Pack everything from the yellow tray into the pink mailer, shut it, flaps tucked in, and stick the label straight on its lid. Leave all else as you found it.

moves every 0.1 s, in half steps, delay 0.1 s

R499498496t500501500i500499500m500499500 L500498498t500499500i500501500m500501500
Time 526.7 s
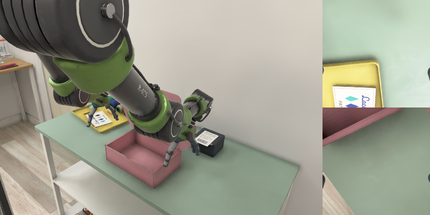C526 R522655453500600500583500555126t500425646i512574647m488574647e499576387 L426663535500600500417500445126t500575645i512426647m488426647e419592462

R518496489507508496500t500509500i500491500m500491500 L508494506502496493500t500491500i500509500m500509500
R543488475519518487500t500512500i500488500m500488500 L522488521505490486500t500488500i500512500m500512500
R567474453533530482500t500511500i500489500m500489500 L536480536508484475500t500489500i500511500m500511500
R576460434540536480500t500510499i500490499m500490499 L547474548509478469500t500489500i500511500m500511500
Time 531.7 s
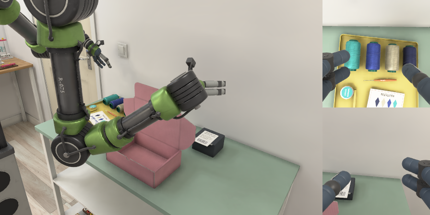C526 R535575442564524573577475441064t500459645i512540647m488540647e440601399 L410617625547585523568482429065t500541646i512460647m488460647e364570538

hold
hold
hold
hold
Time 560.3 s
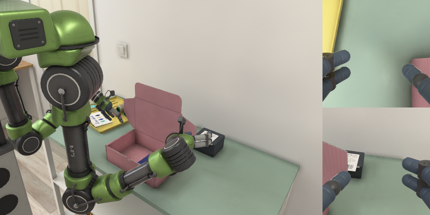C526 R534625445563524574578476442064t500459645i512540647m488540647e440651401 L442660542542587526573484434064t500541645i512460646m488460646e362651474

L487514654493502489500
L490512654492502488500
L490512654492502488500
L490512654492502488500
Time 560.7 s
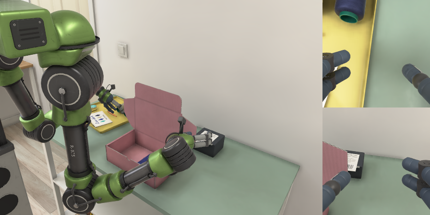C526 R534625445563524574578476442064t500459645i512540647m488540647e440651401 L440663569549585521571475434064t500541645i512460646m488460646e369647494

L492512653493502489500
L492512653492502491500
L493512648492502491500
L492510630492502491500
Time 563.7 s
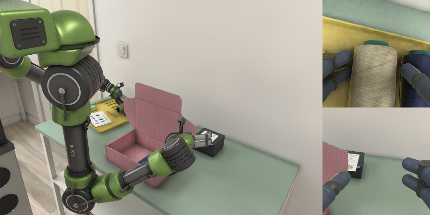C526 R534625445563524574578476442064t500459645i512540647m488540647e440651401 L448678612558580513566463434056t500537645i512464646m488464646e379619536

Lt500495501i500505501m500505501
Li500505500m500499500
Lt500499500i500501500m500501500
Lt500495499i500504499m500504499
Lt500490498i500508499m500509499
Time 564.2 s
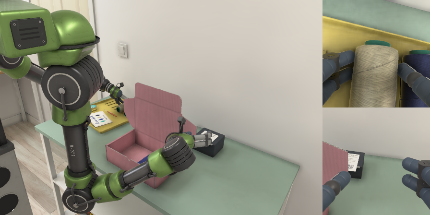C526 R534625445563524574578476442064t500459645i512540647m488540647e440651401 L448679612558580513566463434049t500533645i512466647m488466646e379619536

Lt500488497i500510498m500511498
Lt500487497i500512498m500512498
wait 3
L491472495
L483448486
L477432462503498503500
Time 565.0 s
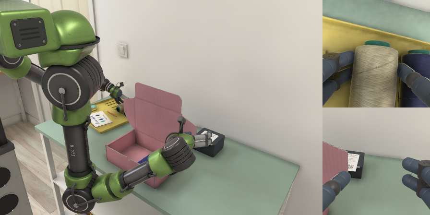C526 R534625445563524574578476442064t500459645i512540647m488540647e440651401 L446675611558580512566463434048t500532645i512467647m488467646e378621534

L477432434506496502500
L480442402509494505500
L484452374512494505500
L488460353513492506500
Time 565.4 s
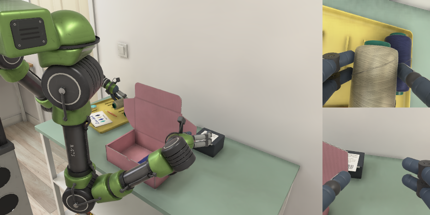C526 R534625445563524574578476442064t500459645i512540647m488540647e440651401 L443665597555581518569468435048t500532645i512467647m488467646e374637517

L490466342513492506500
L489466339513492506500
L489468339516492506500
L489468339516492506500
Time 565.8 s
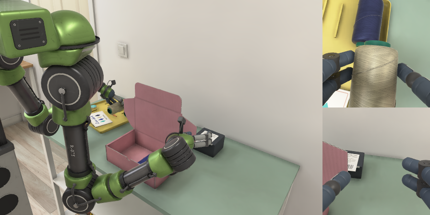C526 R534625445563524574578476442064t500459645i512540647m488540647e440651401 L441660569551581528573476436048t500532645i512467647m488467646e368648490

L489470339515490507500
L492470342513492506500
L501470341512494508500
L520474346511498509500
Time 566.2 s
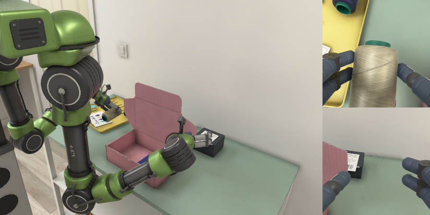C526 R534625445563524574578476442064t500459645i512540647m488540647e440651401 L440655542545581538578486439048t500532645i512467647m488467646e358652467

L547482354508504512500
L571488363507508514500
L587492369504512514500
L599500377501512511500
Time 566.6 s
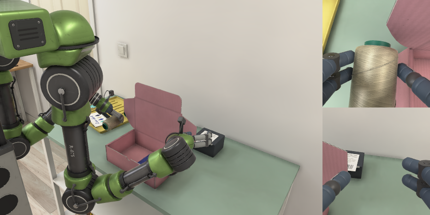C526 R534625445563524574578476442064t500459645i512540647m488540647e440651401 L450652517539582541577495436048t500532645i512467647m488467646e353651464

L608512387495508506500
L617532405487502500500
L622554427481494492500
L612574451478490486500
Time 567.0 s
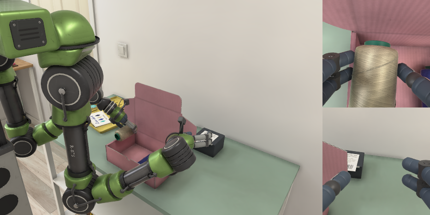C526 R534625445563524574578476442064t500459645i512540647m488540647e440651401 L470657499539585536576493435048t500532645i512467647m488467646e362651469

L590588471480490486500
L560590488
L535584498494498495500
L521568502
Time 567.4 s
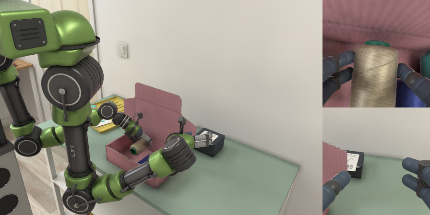C526 R535625445563524574578476442064t500459645i512540647m488540647e440651401 L483672495542585531578484440048t500532645i512467647m488467646e365651470

L518544497
L515520492
L509506492498500499500
hold
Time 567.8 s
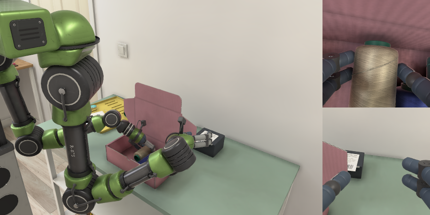C526 R535625445563524574578476442064t500459645i512540647m488540647e440651401 L486678495542585531578483440048t500532645i512467647m488467646e366651470

hold
hold
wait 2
L496498502
hold
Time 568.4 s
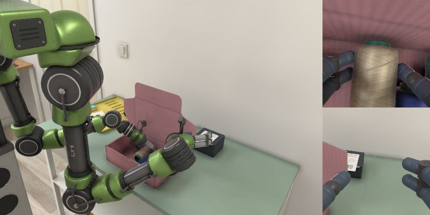C526 R534625445563524574578476442064t500459645i512540647m488540647e440651401 L486678495543585530578483440048t500532645i512467647m488467646e366651470

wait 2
Lt500490498i500509498m500509499
Lt500496500i500504500m500504500
Lt500501500i500499500m500499500
Lt500502500i500498500m500498500
Lt500503500i500497500m500497500
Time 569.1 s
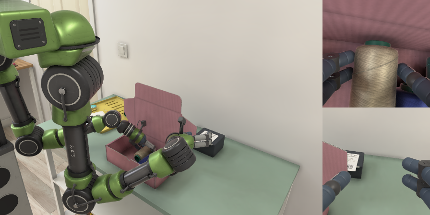C526 R534625445563524574578476442064t500459645i512540647m488540647e440651401 L486678495542585530578483440051t500534645i512466647m488465647e366651470

Lt500504500i500496500m500496500
Lt500503500i500497500
Lt500503500m500498500
Lt500502500
hold
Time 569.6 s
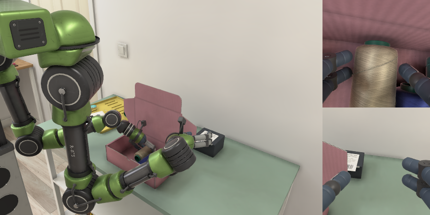C526 R534625445563524574578476442064t500459645i512540647m488540647e440651401 L486678495542585530578483440059t500538645i512462647m488462647e366651470

L496494499t500504500i500497500m500497500
L487476494
L471454491m500498500
L447426497499502504500
L423408511498504509500
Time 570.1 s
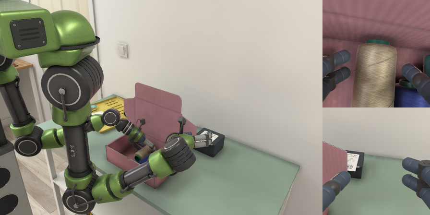C526 R535625445563524574578476442064t500459645i512540647m488540647e440651401 L483673494543585530578483440064t500541645i512460647m488460647e364651469

L405402529498506512500
L393408546500506513500
L391436570500506513500
L390466590499506510500
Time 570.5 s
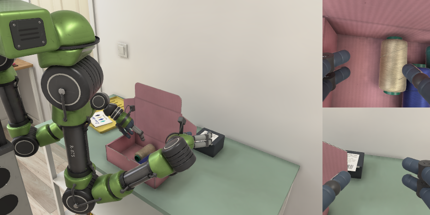C526 R534625445563524574578476442064t500459645i512540647m488540647e440651401 L467657499538588528577487437064t500542645i512460647m488460647e361651469

L394492607499506507500
L396506614500506506500
L402514619500506506500
L410516623500506506500
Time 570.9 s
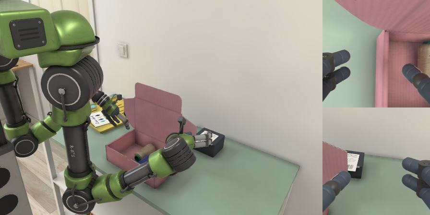C526 R534625445563524574578476442064t500459645i512540647m488540647e440651401 L449656518536590526574489434064t500542645i512460647m488460647e358652468

L437516633496506505500
L468516643493504505500
L498516651490504505500
L516516652489504507500
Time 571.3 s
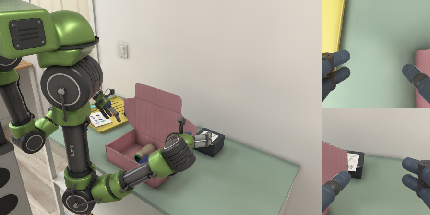C526 R534625445563524574578476442064t500459645i512540647m488540647e440651401 L440659541535591522572489432064t500542645i512460647m488460647e366650481

L524514651488504505500
L525514650488504505500
L527512648489504504500
L526512643489504504500
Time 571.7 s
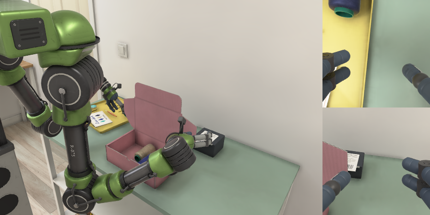C526 R534625445563524574578476442064t500459645i512540647m488540647e440651401 L444662568532594513571486431064t500542645i512460647m488460647e377642504

L523510624490502502500
L518508599493502502500
L511504562496502502500
hold
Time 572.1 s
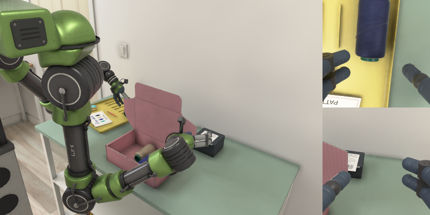C526 R534625445563524574578476442064t500459645i512540647m488540647e440651401 L448664589531595507570482430064t500542645i512460647m488460647e383631522

hold
hold
L500500497
L500502497
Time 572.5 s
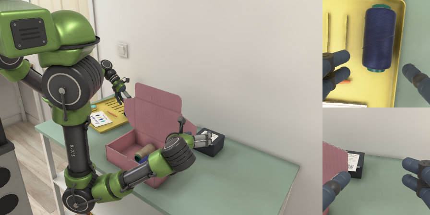C526 R534625445563524574578476442064t500459645i512540647m488540647e439651401 L448664591530595506569482430064t500542645i512460647m488460647e383630522

L506516500
L513530498
L517544499
L517550499
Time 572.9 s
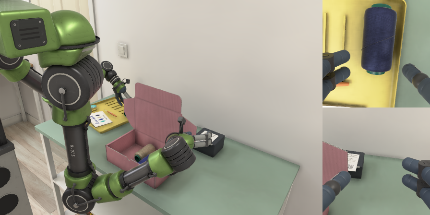C526 R534625445563524574578476442064t500459645i512540647m488540647e440651401 L450668591530595506569482430064t500542645i512460647m488460647e384630522

L517552501
L514548502
L510532501
hold
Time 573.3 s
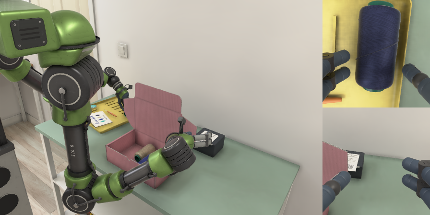C526 R534625445563524574578476442064t500459645i512540647m488540647e440651401 L453677591530595506569483430064t500542645i512460647m488460647e385629523

hold
Lt500496500i500503500m500503500
L500500497t500490500i500510500m500505500
Lt500495500i500505500
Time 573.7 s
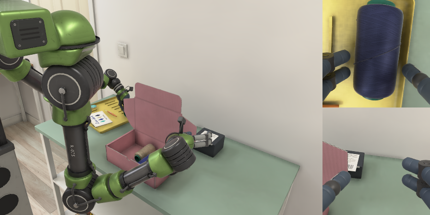C526 R534625445563524574578476442064t500459645i512540647m488540647e440651401 L453678591530595506569483430059t500538645i512462647m488462647e385629523

Lt500495500i500505500m500505500
Lt500496500i500501500m500505500
Lm500505500
Lt500498500i500503500m500502500
Lt500494499i500507499m500505499
Lt500489497i500511498m500509498
Lt500487497i500511498m500510498
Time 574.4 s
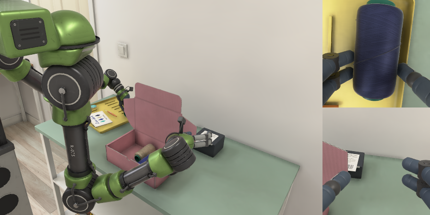C526 R534625445563524574578476442064t500459645i512540647m488540647e440651401 L453678591530595506569483430049t500533645i512466647m488466646e385629522

Lt500487497i500512498m500511498
hold
L498498499
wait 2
L495470496
L488444487502498501500
